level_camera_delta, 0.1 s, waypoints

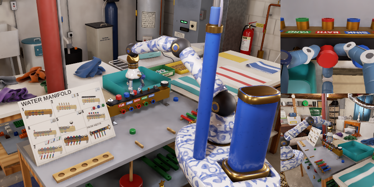R -24 715 1590, 4 100 -4, -99 4 -15, 26, tips 0 -21 145, 19 9 146, -18 11 145. Base. Camera 856, 1 41 91, 100 -2 0

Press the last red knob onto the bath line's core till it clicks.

R500500500500500500485t500520490i473487484m525486485 B500500500
